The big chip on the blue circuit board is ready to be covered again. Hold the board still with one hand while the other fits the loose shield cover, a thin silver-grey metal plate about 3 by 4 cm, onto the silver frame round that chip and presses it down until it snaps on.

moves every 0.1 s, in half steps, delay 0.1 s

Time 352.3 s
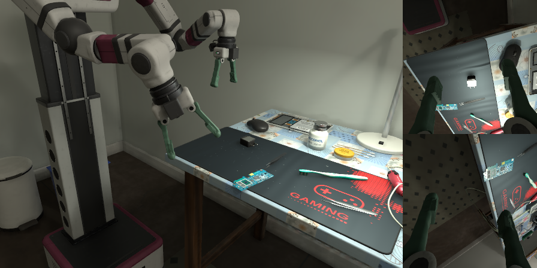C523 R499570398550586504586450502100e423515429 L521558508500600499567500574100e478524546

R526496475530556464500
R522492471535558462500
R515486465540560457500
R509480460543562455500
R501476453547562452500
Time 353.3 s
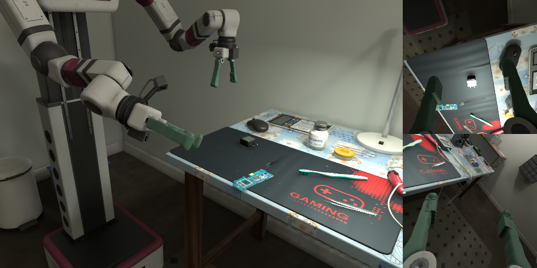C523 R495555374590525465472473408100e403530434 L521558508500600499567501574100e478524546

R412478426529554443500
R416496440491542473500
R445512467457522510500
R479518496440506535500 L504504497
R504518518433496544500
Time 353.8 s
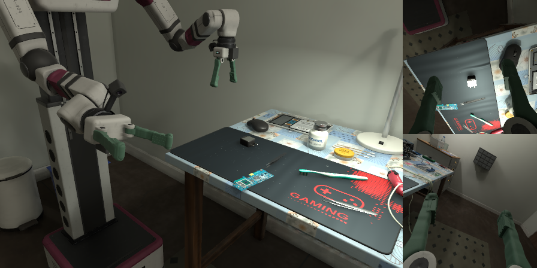C523 R478554362579503439443467425100e395533438 L521558508500600499567500574100e478524546

R520514535431486543500
R532514552431478539500
R539518569432470537500
R545524588432462537500
R551524602424456535500 L501502498
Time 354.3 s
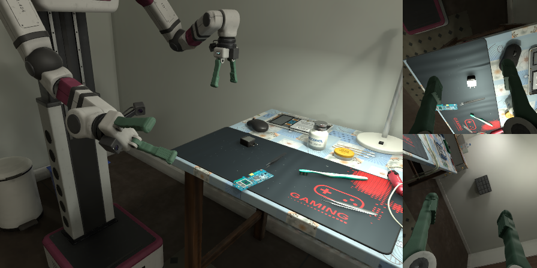C523 R486557379591500458481411459100e398532439 L521558508500600499567500574100e478524546

R554514606406452535500
R550494591385456532500
R543474562376464523500
R535464538378472514500
R530460524379478508500
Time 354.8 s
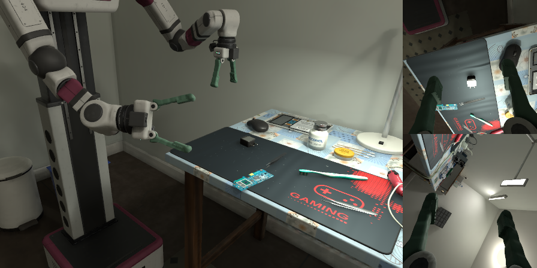C523 R498552401600501495504426567100e400531438 L521558508500600499567500574100e478524546

R528460521379482504500
R525464522381482500500
R524468523382482498500
R521472524383482497500
R520476523386484496500
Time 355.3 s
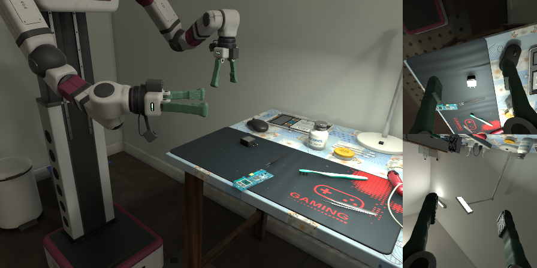C523 R504543408600502509491520598100e402530435 L521558508500600499567500574100e478524546

R517480520386482494500
R517484520387482492500
R515488519388482490500
R514490516390480491500
R512492513395480491500
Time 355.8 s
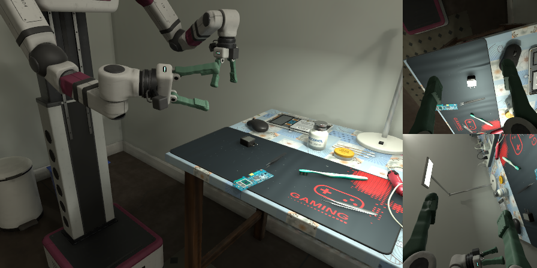C523 R508538414597511519484595525100e404529433 L521558508500600499567500574100e478524546

R511496510397480490500
R512498508398480489500
R511500505400478490500
R509502505403478491500
R506502501408478491500
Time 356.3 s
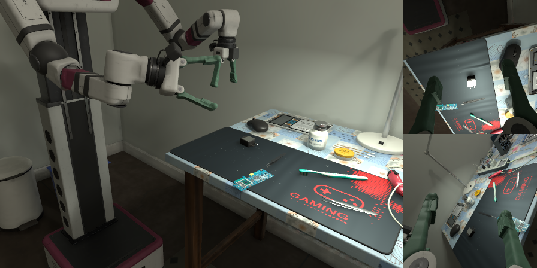C523 R510537416595523522498574433100e406527431 L521558508500600499567500574100e478524546

R508502497411478493500
R507504495413478494500
R505504494416478493500
R506504492420476495500
R507504490425478498500
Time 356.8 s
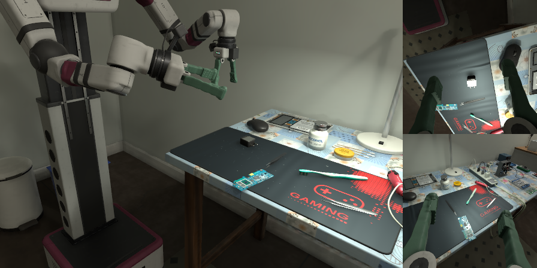C523 R511537416592534519520500402100e407526429 L521558508500600499567500574100e478524546

R505504489428478497500
R504504488431478499500
R505504487436480499500
R505502487440482499500
R505500487444482501500
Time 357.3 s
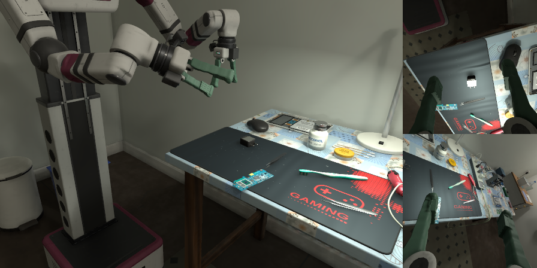C523 R512537413590542512536442427100e409525427 L521558508500600499567500574100e478524546

R505498489446482500500
R508494493451482500500
R513486497455482500500
R514478503460482500500
R519466512463480497500
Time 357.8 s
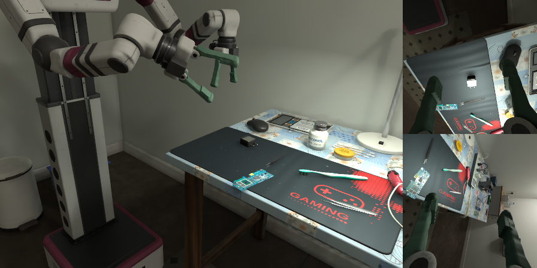C523 R514533412589545507545417468100e411523426 L521558508500600499567500574100e478524546

R525452526467480494500
R529440535474480494500
R526442538483484494500
R520450535489486495500
R515460528494490495500
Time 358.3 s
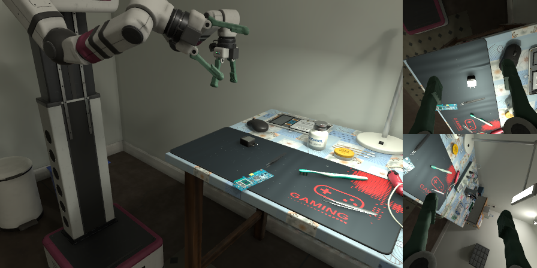C523 R520518421590542512543410496100e418519428 L521558508500600499567500574100e478524546

R510472521497492496500
R507482513499494497500
hold
hold
hold
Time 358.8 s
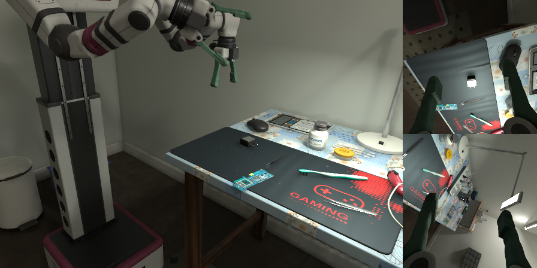C523 R521513425590540515541409499100e420517429 L521558508500600499567500574100e478524546

hold
hold
R504504496
R504506496
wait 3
R502502496500500500460 L513502487498500499460
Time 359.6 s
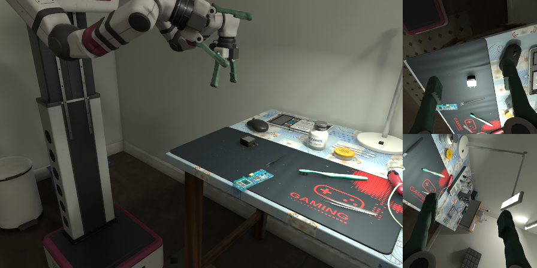C523 R522513424590540515541409499100e420517429 L521558508500600499567500574100e478524546

R502502496500500500460 L527500473496502498460
R504504497500500500460 L541498454497504496460
L553496439496506494500
R504504497500500500460 L559490427495510493460
R502502496500500500460 L560486418495512493463
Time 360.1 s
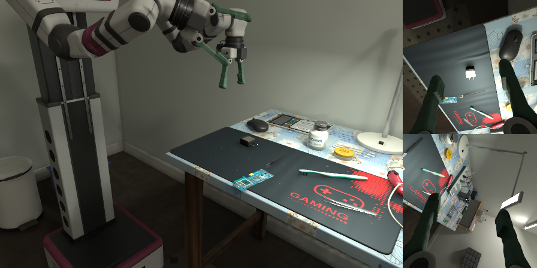C523 R522513424590540515541409499085e420517429 L531557497503600496570501572084e485523531

R501502498500500500460 L551484421496512494500
R501504498500500500460 L541482429498512495500
R503504499500500500460 L529486447498510495500
R504502497500500500460 L518490464
R503502499500500500463 L509496482499502497500
